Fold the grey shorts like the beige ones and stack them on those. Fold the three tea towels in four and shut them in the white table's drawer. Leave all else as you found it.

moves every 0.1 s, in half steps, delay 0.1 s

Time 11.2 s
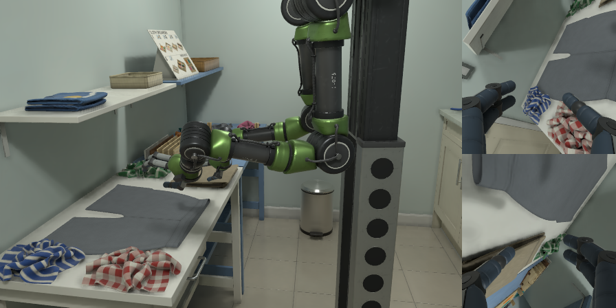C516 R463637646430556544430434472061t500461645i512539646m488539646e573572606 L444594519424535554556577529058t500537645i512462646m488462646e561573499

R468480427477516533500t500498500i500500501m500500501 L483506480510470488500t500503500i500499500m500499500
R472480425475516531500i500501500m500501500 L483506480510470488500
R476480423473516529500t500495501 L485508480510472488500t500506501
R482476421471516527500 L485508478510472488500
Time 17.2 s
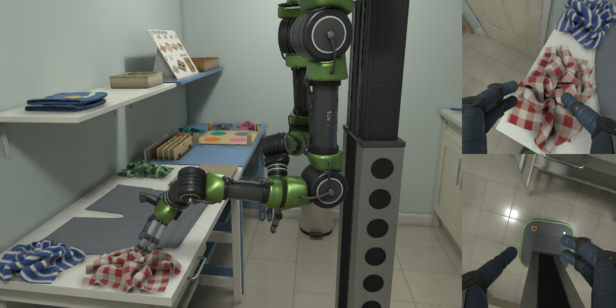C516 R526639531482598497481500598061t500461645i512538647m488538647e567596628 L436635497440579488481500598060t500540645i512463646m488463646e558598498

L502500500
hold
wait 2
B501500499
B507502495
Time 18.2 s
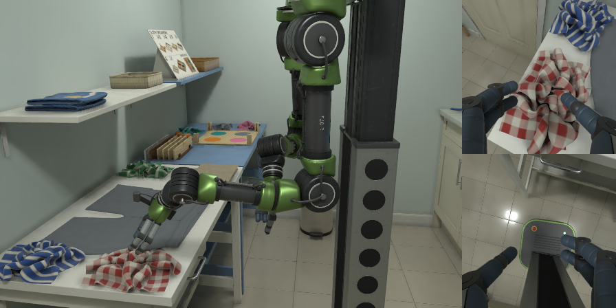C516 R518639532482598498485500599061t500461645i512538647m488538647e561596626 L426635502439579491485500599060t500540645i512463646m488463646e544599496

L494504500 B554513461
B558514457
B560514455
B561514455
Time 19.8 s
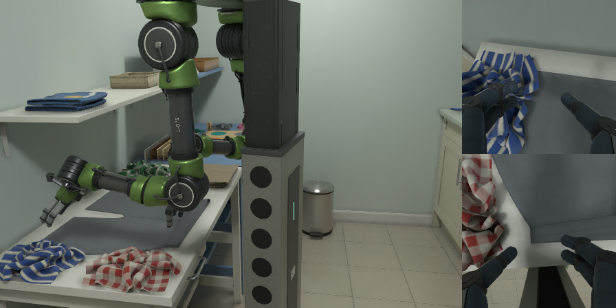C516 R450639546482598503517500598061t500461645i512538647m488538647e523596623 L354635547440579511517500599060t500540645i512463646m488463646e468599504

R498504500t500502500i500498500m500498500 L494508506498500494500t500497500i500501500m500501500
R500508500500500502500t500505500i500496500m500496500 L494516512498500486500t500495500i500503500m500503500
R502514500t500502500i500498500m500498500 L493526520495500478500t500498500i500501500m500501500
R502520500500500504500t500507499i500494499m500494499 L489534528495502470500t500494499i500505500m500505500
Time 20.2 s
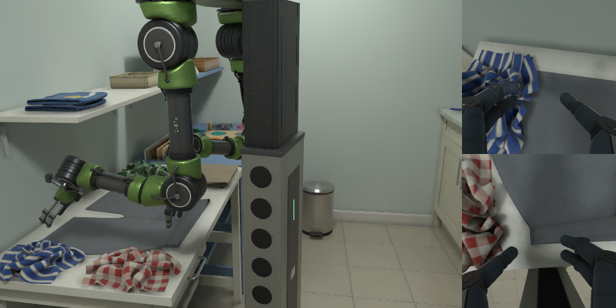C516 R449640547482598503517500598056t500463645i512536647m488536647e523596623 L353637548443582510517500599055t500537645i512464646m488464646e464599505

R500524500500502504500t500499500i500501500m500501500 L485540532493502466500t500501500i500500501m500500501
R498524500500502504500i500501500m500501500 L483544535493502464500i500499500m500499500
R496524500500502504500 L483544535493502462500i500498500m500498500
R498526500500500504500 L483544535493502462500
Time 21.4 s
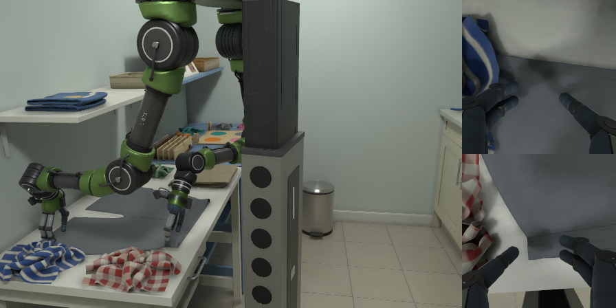C516 R447653547475597505519500598056t500463645i512536646m488536646e523596624 L346659562499600500518500598056t500537645i512464647m488464647e424590518

hold
hold
hold
hold
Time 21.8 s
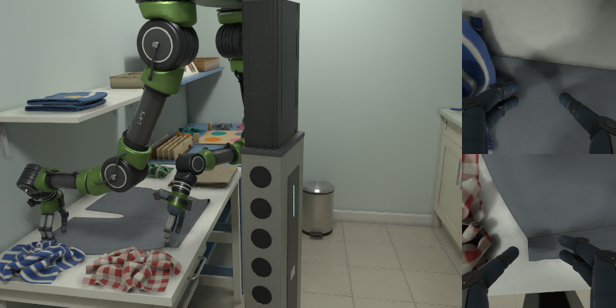C516 R447654547475597505519500598056t500463645i512536646m488536646e523596624 L346659562500600500518500598056t500537645i512464647m488464647e424589518

L502500500
R502500500 L502502500
L502504498
L502506498
L500506500
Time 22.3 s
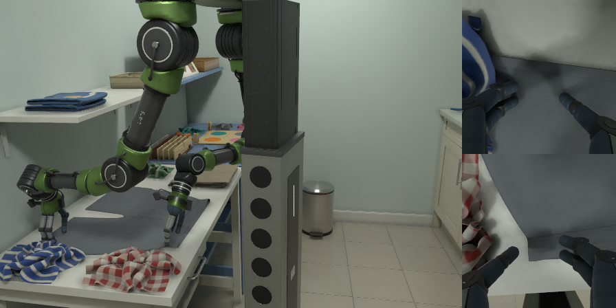C516 R447654547475597505519500598056t500463645i512536646m488536646e523596624 L346660562500600500518500598056t500537645i512464647m488464647e424589518

L502506500
L502506500t500496500i500503500m500503500
Lt500486498i500510499m500510499
Lt500478494i500517497m500517497
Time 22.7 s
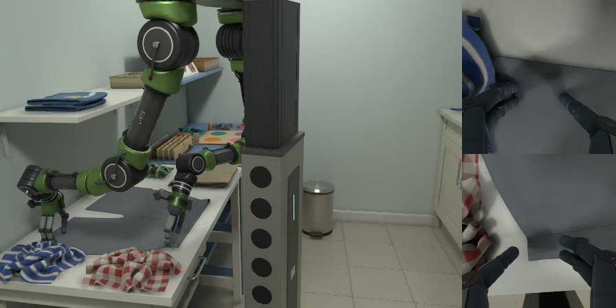C516 R447654547475597505519500598056t500463645i512536646m488536646e523595624 L346660562500600500518500598050t500533645i512466646m488466646e423589518

Lt500479494i500518497m500518497
Lt500486496i500514498m500514498
Lt500496501i500506500m500507500
Lt500501503i500502501m500502501
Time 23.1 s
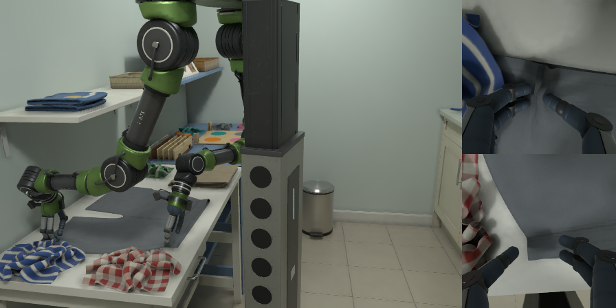C516 R447654547475597505519500598056t500463645i512536646m488536646e523596624 L346661562500600500518500598014t500514640i512483644m488483644e423589518

L504502500t500503503
L502504500t500503502i500499501m500500501
Lt500503502i500499502
Li500498502m500499502
Lt500503502
Lt500504501i500497501m500498501
Lt500507501i500494501m500494501
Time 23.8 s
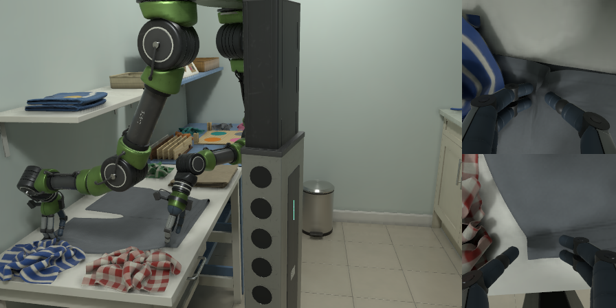C516 R447654547475597505519500598056t500463645i512536646m488536646e523596624 L346660562500600500518500598017t500517644i512483645m488483645e423589518

Lt500510501i500490501m500491501
L504504498t500510501i500490501m500490501
Lt500510501i500490501m500490501
Lt500509502i500491502m500491502
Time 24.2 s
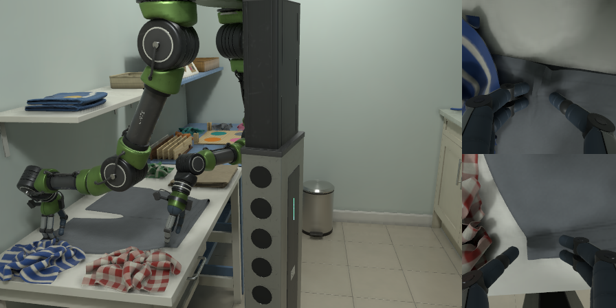C516 R447654547475597505519500598056t500463645i512536646m488536646e523596624 L346660563500600500518500598031t500524644i512476645m488477645e423589518

Lt500509502i500492502m500492502
Lm500493501
Lt500498500i500501500m500501500
L504506498t500487496i500509498m500510498
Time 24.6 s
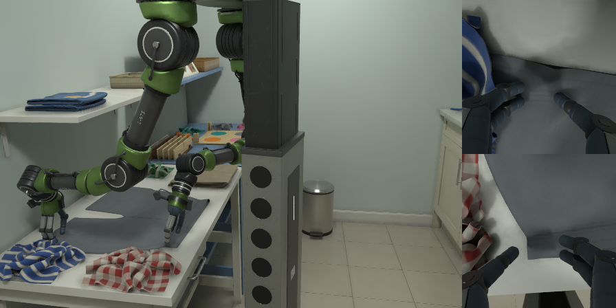C516 R447654547475597505519500598056t500463645i512536646m488536646e523596624 L346660563500600500519500598040t500529646i512473646m488472646e423589518

Lt500477492i500517495m500517495
Lt500476490i500519494m500519494
Lt500482493i500516495m500516495
Lt500493499i500508499m500508499
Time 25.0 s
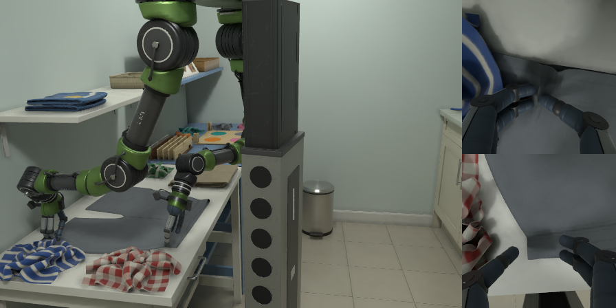C516 R447654547475597505519500598056t500463645i512536646m488536646e523596624 L346661562500600500518500598000t500505637i512490641m488490641e423589518

L502500500t500502504i500501502m500501502
L502502500t500504504i500499502m500500502
L502504500t500505504i500498502m500499502
Lt500505503m500498502
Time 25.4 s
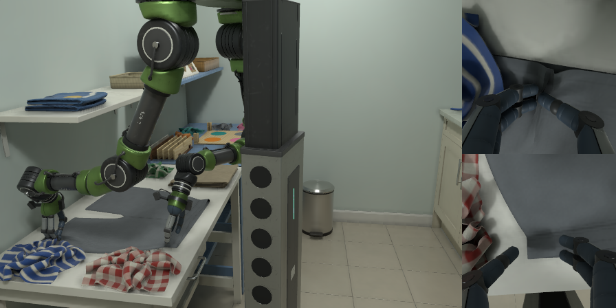C516 R447654547475597505519500598056t500463645i512536646m488536646e523595624 L346661562500600500518500598001t500509641i512491643m488490643e423589518

Li500497502m500497502
Lt500504502i500496502m500497502
Lt500504502i500496502m500496502
Lt500507502i500494502m500494502
Lt500509503i500492503m500492503
L502504498t500509503i500491503m500491503
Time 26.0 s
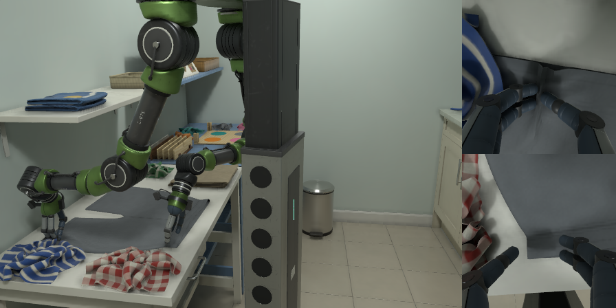C516 R447654547475597505519500598056t500463645i512536646m488536646e523596624 L346661563500600500519500598007t500513643i512488644m488489644e423589518

Lt500509503i500491503m500491503
L504504498t500510503i500490503m500490503
Lt500510502i500490502m500490502
Lt500509502i500491502m500491502
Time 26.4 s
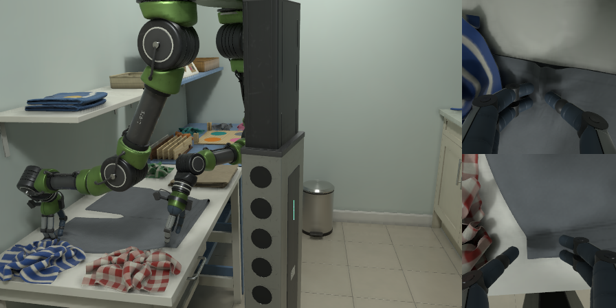C516 R447654547475597505519500598056t500463645i512536646m488536646e523596624 L346660563500600500518500598019t500519645i512483646m488483646e423589518

L504506498t500498500i500500501m500500501
Lt500489496i500508498m500508498
Lt500480492i500515495m500515495
L504504500t500478489i500518493m500517493
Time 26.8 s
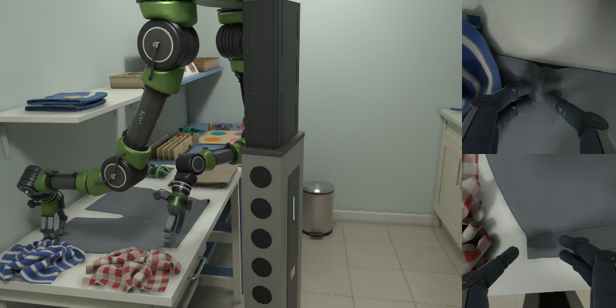C516 R447654547475597505519500598056t500463645i512536646m488536646e523596624 L346661562500600500518500598005t500510642i512488644m488488644e423589518

Lt500483491i500515494m500515494
L502500500t500489495i500510496m500511496
L502502500t500491496i500508497m500509497
Lt500492497i500507498m500508498
L502504500t500494498i500506498m500507498
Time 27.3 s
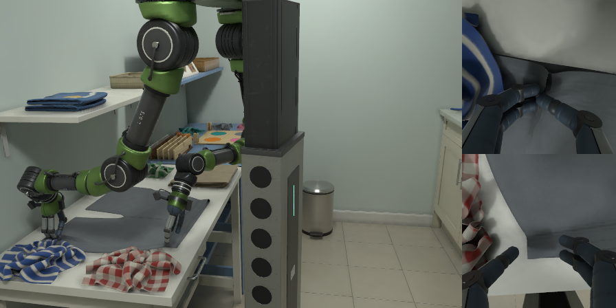C516 R447654547475597505519500598056t500463645i512536646m488536646e523596624 L346661562500600500519500598000t500505640i512492643m488492643e423589518

Lt500495499i500505499m500506499
Lt500497500i500503500m500504500
Lt500499501i500502500m500502500
Lt500493497i500507497m500508497
Lt500489495i500510496m500510496
L502504498t500485492i500513494m500514494
Lt500484491i500514494m500515494
hold
Li500514494
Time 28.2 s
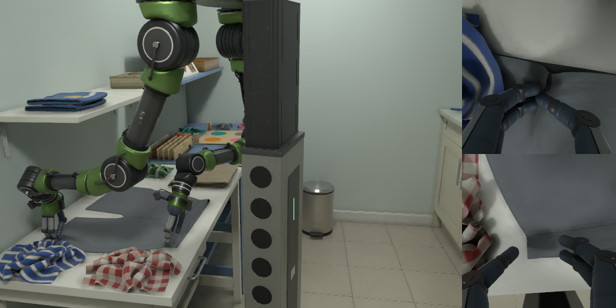C516 R447654547475597505519500598056t500463645i512536646m488536646e523596624 L346661562500600500518500598000t500505641i512493644m488493644e423589518

Lt500484491
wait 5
Lt500486492i500512494m500513494
Lt500495498i500504498m500505498
Lt500507503i500495502m500496502
Lt500511504i500492503m500492503
L502504500t500512504i500491503m500491503
Lt500511503i500490503m500490503
Lt500510503i500491503m500491503
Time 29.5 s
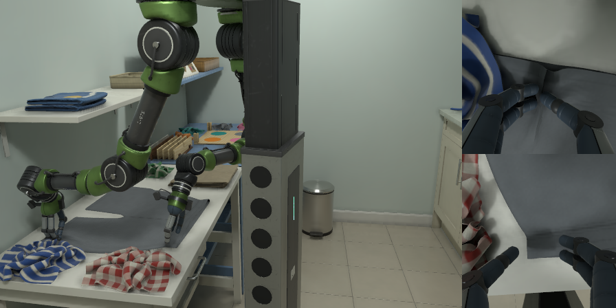C516 R447654547475597505519500598056t500463645i512536646m488536646e523596624 L346660563500600500519500598006t500512644i512489645m488489645e423589518

Lt500509503i500491503m500491503
L504506498t500511502i500488502m500488502
L504504498t500511502m500488502
L504504498i500489502
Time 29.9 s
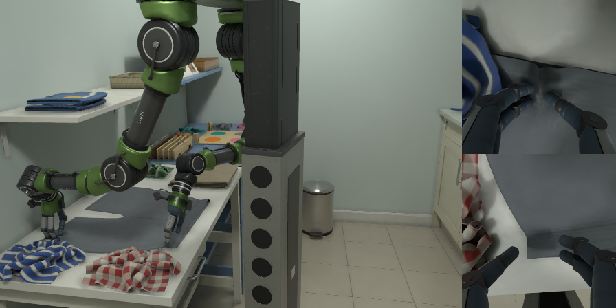C516 R447654547475597505519500598056t500463645i512536646m488536646e523596624 L346660563500600500519500598018t500519645i512483646m488483646e423589518

L504502498i500492501
Lt500509501i500491501m500490501
hold
Lt500511500i500490500m500489500
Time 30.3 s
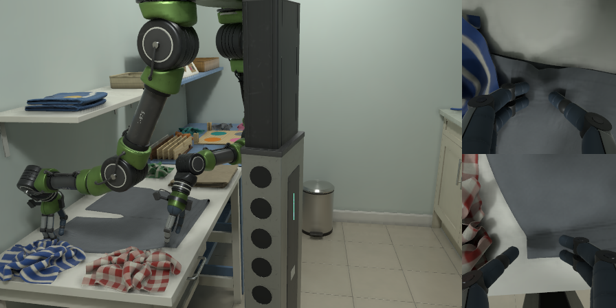C516 R447654547475597505519500598056t500463645i512536646m488536646e523596624 L346660563500600500518500598031t500525646i512476647m488477647e423589518

hold
L502502498t500509500i500490500m500490500
Lm500492500
Lt500510500i500490500m500490500
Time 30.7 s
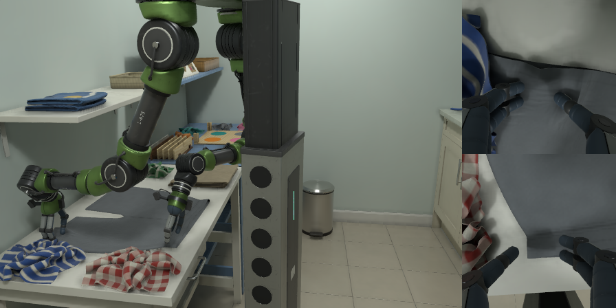C516 R447654547475597505519500598056t500463645i512536646m488536646e523596624 L346660562500600500518500598045t500531646i512470646m488469646e424589518

Lm500493500
Lt500511499i500491500m500491500
Lt500504499i500495500m500496500
Lt500492499i500506500m500505500
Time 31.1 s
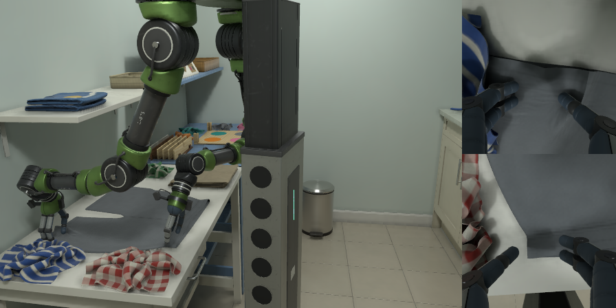C516 R447654547475597505519500598056t500463645i512536646m488536646e523596624 L346660562500600500518500598058t500538645i512462646m488462646e424589518

L502502500t500480496i500515498m500515498
Lt500473493i500523496m500522496
Lt500478493i500519496m500520496
L502502500t500490497i500510498m500510498
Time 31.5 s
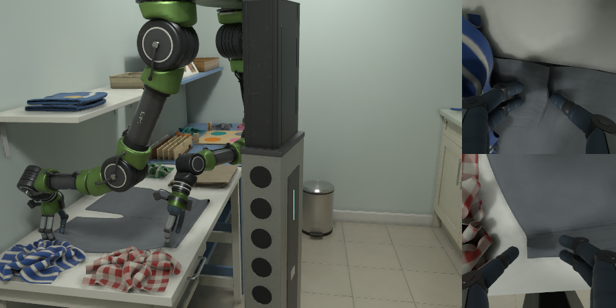C516 R447654547475597505519500598056t500463645i512536646m488536646e523596624 L346660562500600500519500598021t500516640i512478644m488477644e424589518

L502502500t500508503i500495501m500496501
L502502500t500523507i500484504m500484504
L502502500t500525507i500481504m500482504
Lt500518503i500482503m500483503
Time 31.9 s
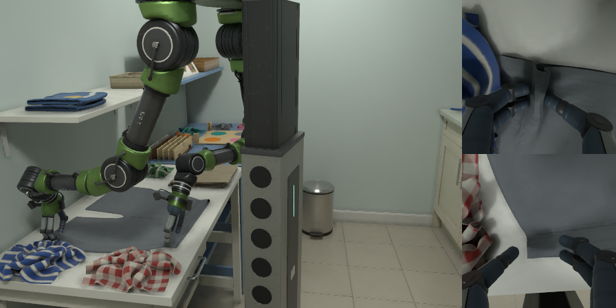C516 R447654547475597505519500598056t500463645i512536646m488536646e523595624 L346661563500600500518500598031t500524643i512476645m488476645e423589518

Lt500511501i500485502m500485502
Lt500508500i500488501m500488501
Li500490501m500490501
Lm500491501
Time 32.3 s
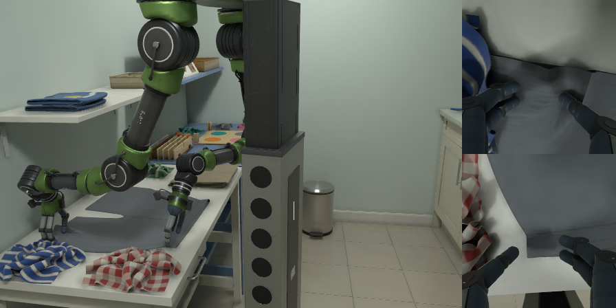C516 R447654547475597505519500598056t500463645i512536646m488536646e523595624 L346660563500600500519501598056t500537645i512463646m488464646e423589518

L502504496t500504501
hold
L502502496i500494501
Li500495501
Lt500498500i500501500m500501500
Lt500492498i500506499m500507499
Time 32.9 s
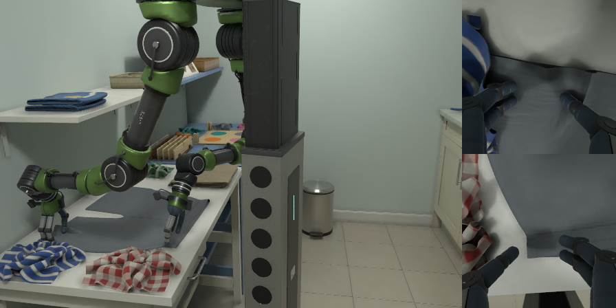C516 R447654547475597505519500598056t500463645i512536646m488536646e523596624 L346660562500600499519501598060t500538646i512461647m488461647e423589518

Lt500487497i500510498m500511498
L504502500t500487497i500511498m500512498
Lt500493499i500508499m500508499
Li500504501m500505501
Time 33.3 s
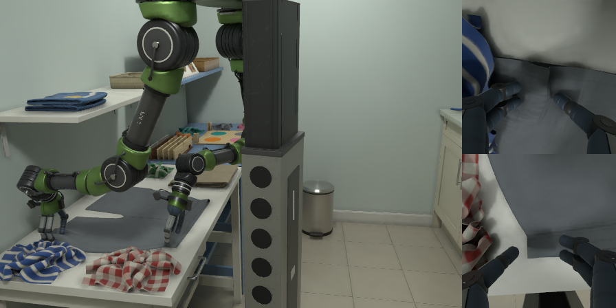C516 R447654547475597505519500598056t500463645i512536646m488536646e523596624 L346660562500600500518500598037t500525643i512471645m488471645e423589518

L502498500t500501501m500502501
L502488500502500502500t500502502
L504476498502500506500
L502460492504500514500
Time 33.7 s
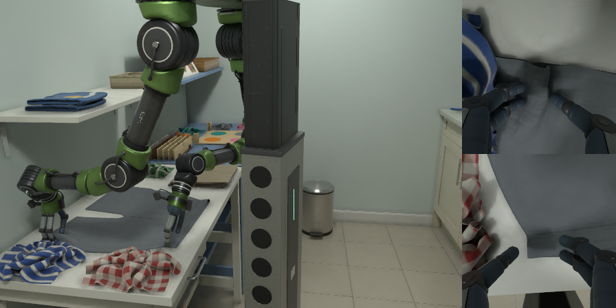C516 R447654547475597505519500598056t500463645i512536646m488536646e523596624 L346660562500600500518500598036t500526644i512473646m488473646e425590518

L500450484507500524500t500506501i500496501m500496501
L495448472507500532500t500511501i500491501m500490501
L495458470507500532500t500510500
L497474478m500494500
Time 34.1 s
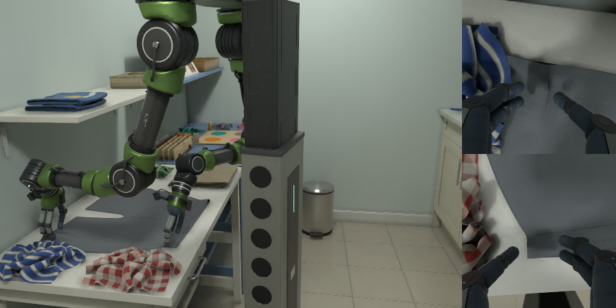C516 R447654547475597505519500598056t500463645i512536646m488536646e523596624 L345652559486599504519499598048t500533646i512468647m488468647e434594514

hold
L500496498
hold
Lt500501500i500498500m500498500
